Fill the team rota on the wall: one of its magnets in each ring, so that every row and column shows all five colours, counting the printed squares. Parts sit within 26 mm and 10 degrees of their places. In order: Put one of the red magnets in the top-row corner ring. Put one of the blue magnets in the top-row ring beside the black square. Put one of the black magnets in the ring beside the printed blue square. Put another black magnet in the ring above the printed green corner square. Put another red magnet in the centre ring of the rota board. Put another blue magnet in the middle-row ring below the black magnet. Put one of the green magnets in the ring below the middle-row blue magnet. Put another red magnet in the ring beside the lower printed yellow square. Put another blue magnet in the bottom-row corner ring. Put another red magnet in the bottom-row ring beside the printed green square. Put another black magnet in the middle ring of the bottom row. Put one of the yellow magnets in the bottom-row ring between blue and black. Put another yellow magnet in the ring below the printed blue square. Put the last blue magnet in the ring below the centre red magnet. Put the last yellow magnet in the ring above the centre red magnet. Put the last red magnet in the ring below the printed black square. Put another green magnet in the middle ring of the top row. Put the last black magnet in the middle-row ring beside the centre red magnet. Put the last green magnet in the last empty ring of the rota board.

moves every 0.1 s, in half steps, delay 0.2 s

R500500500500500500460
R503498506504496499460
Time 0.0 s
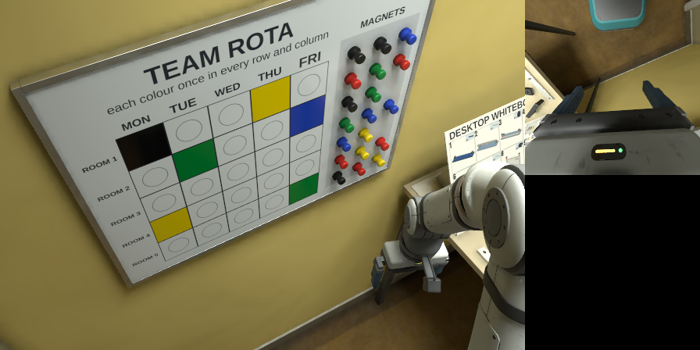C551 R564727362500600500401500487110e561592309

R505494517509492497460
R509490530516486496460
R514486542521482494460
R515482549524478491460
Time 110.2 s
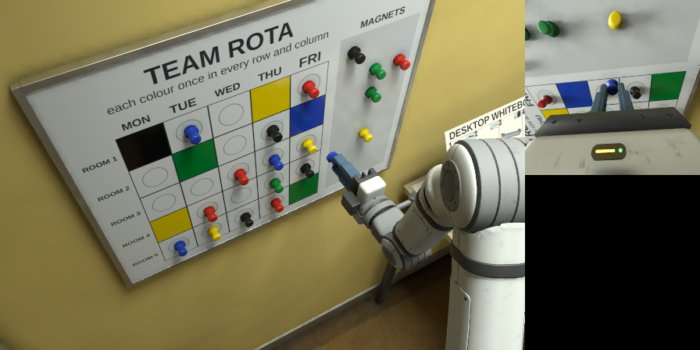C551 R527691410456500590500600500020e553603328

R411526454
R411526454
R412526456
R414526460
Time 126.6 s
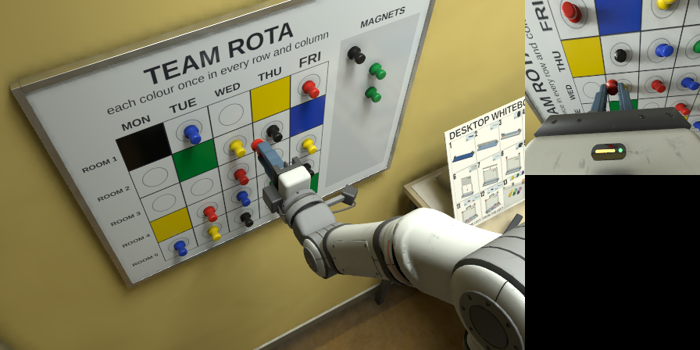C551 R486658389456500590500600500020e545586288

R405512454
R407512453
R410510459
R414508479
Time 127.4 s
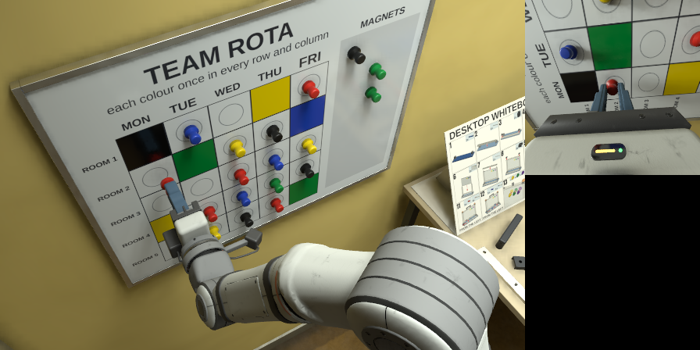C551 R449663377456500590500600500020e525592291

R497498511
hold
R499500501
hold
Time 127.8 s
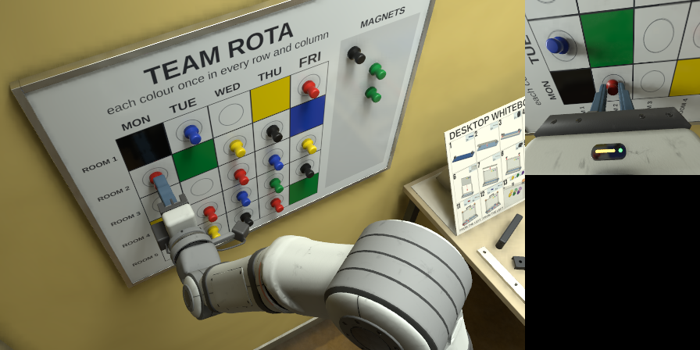C551 R447663380456500590500600500019e524593293

R500500503
R500500503500500500510
R498500504500500500506
R497500506500500500514
R497500508
R498500507500500500513
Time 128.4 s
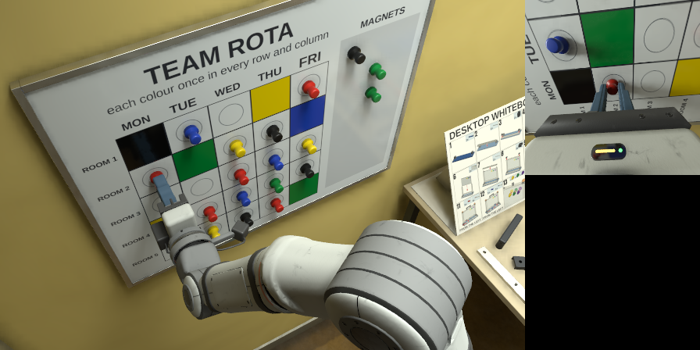C551 R447663381455500590500600500027e524593293

hold
R499500501
R499500501
hold
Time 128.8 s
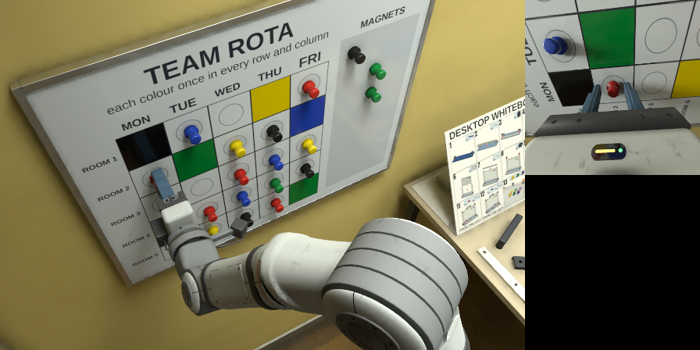C551 R447663382455500590500600500042e523593294

hold
R516500479
R534500463
R558494471
R575492496500500500493
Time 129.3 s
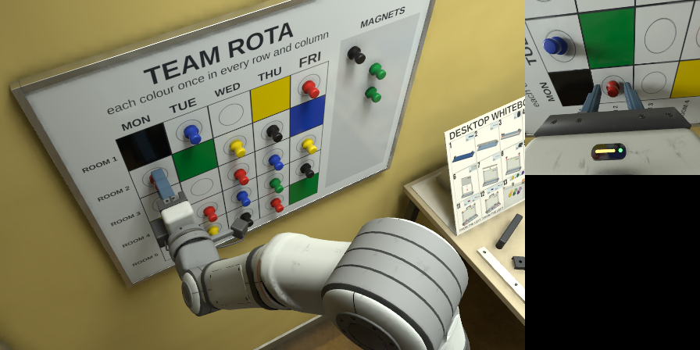C551 R449663379455500590500600500042e526592291

R590490526
R595486543
R597484549
R597486552
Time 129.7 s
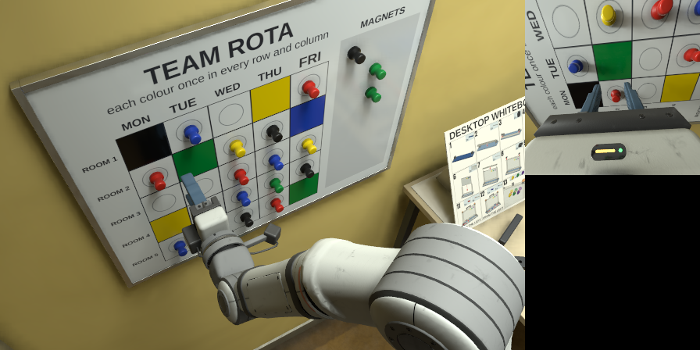C551 R469661381455500589500600500035e537588289

R597486552
R597486552
R597484552
R599486550
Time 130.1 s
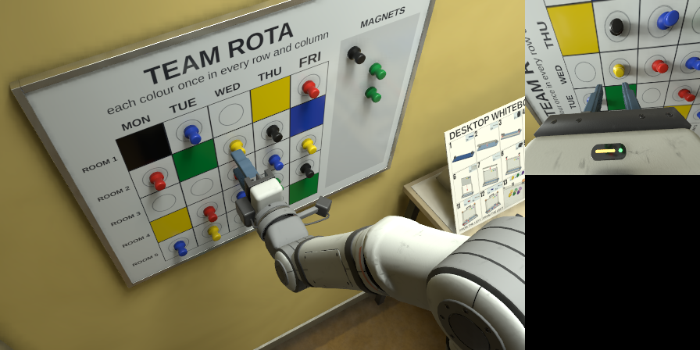C551 R490658392455500589500600500035e547586289

R597486552
R597486552
R596486550
R596486550499500501500
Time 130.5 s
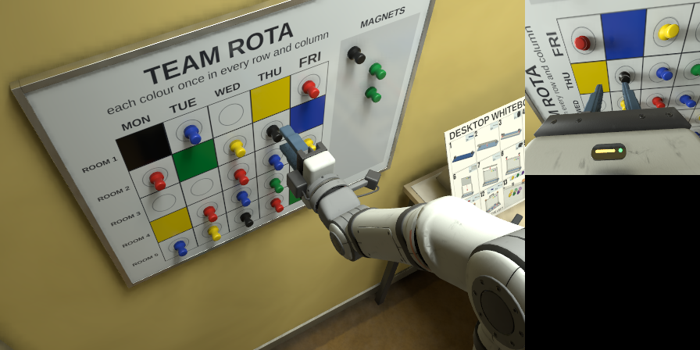C551 R512655404455500589500600500035e553586290

R597486552
R597486552
R597486552
R596486550
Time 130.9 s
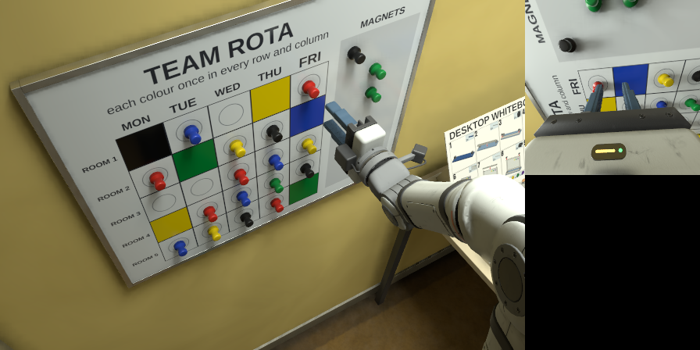C551 R533651415455501589500600499035e559587295

R586486546
R572490539
R546492531
R522496523
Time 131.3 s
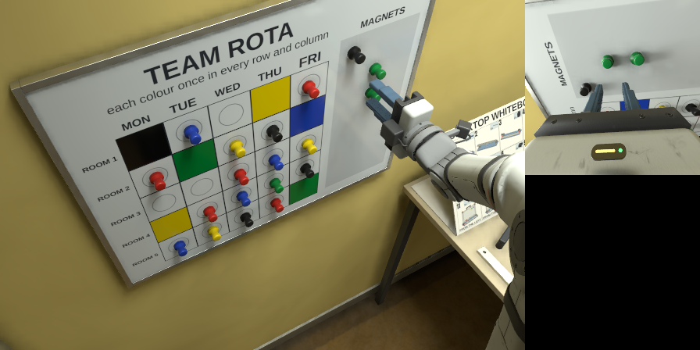C551 R552649425455501589500600499035e565589302

R507500513
R501500504
hold
hold
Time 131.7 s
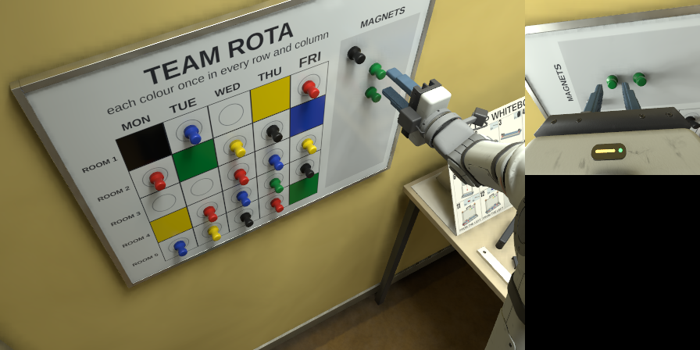C551 R555649428455500589500600499035e567590304

hold
hold
R490498515
R482496528
R485496528
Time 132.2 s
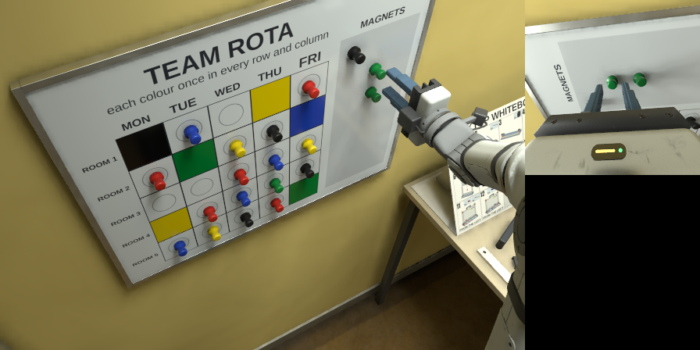C551 R555648428455500589500600500035e566590305

R492498515500500500465
hold
R499500501
hold
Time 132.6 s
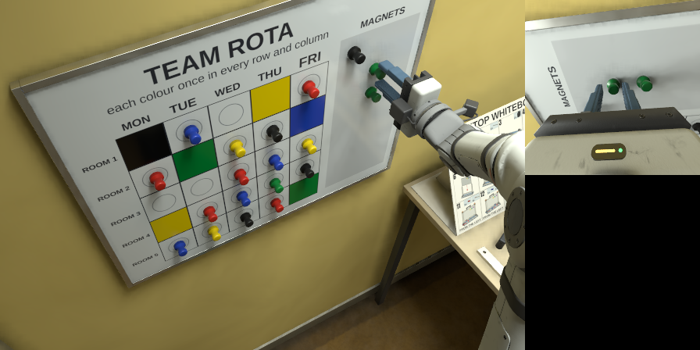C551 R552648433455500589500600500034e566591308

hold
hold
hold
hold
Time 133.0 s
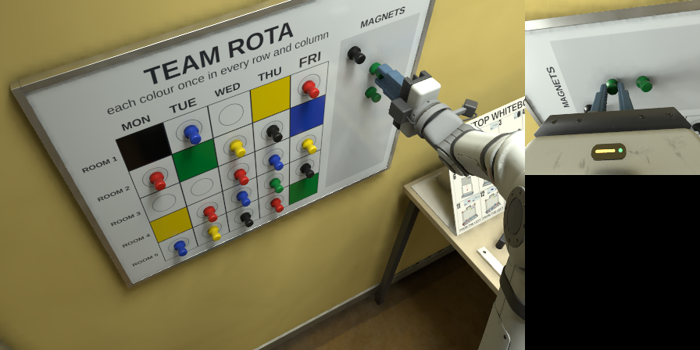C551 R552648433455501589500600499019e566591308

R500498497
R506498486
R512498472
R516498455
R513498452
R507498469
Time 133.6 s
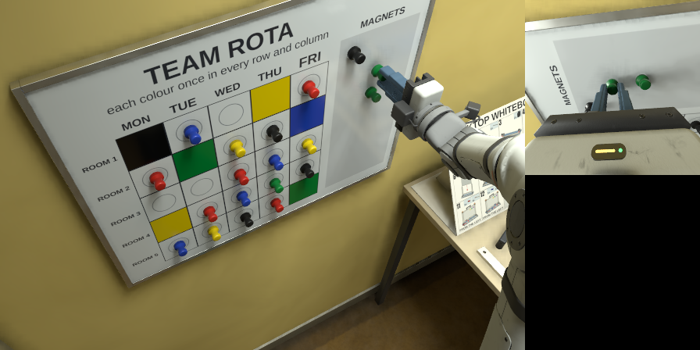C551 R554648429455500590500600500019e566590304

hold
R500502500
hold
R497500497500500500509
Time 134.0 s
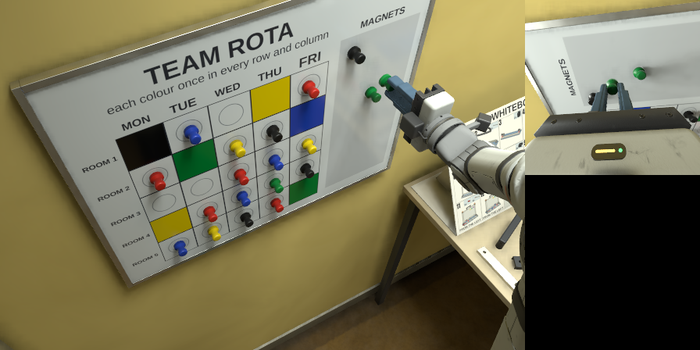C551 R555648424455500590500600500019e566589301

R479498489
R458496482
R436494469
R421492459
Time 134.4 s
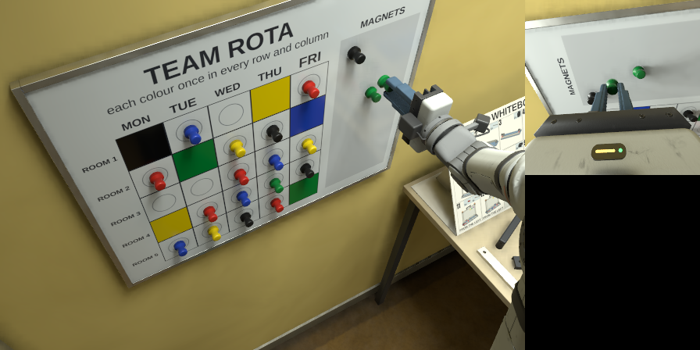C551 R552648422455500590500600500019e564588299

R415494456500500500509
R415494456
R414494457
R414494457
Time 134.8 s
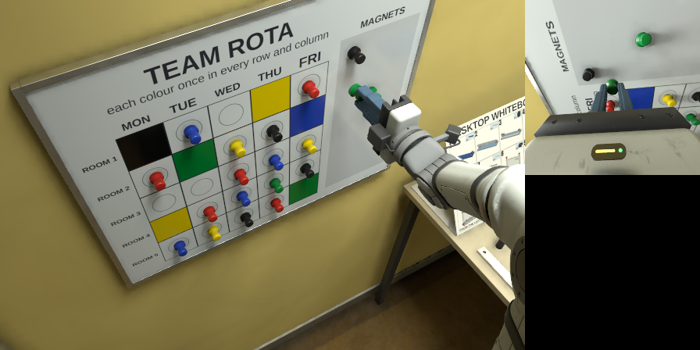C551 R535646414456500590500600500019e559585289

R414494457
R415492456
R417492457
R415492459
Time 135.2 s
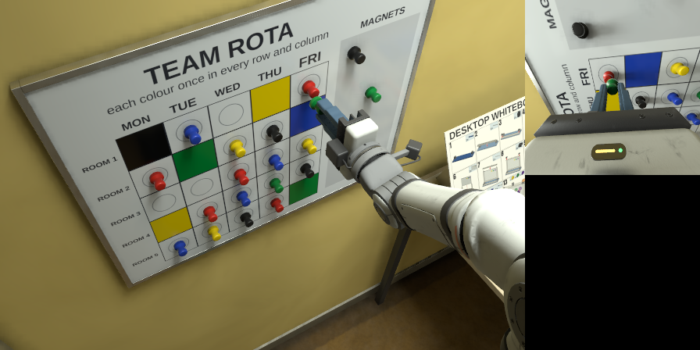C551 R514645403456501590500600499020e556584282

R415494459
R418496462
R419496480
R425496502
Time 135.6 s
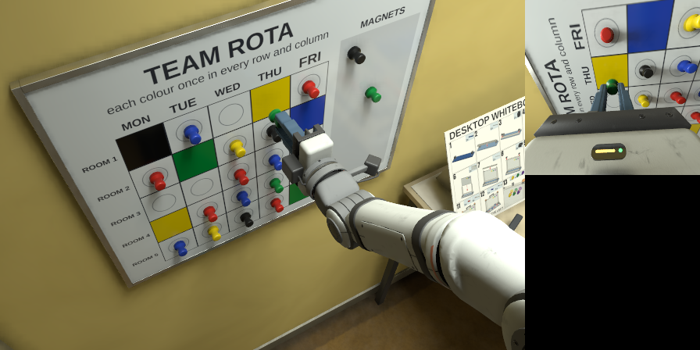C551 R497644395456501590500600499020e554584278

R448498518
R475498523
R492498518503500500500
R497498511
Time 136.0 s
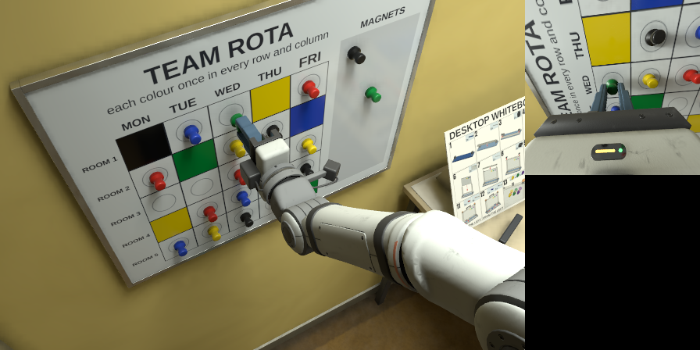C551 R483643397455501589500600499020e549585283

R497500506500500500500
R497500503499500499509
hold
hold
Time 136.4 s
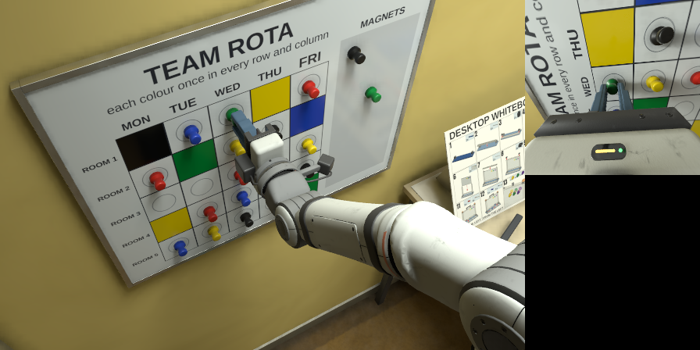C551 R483643398456500590500600500020e549585284

R500500503
hold
hold
R498500504500500500510
R497500506500500500513
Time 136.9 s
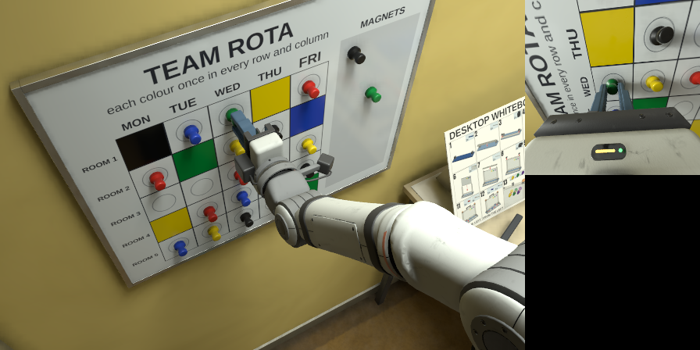C551 R483643398455500590500600500020e549585284

R498500504
R500498503500500500509
R498498504
hold
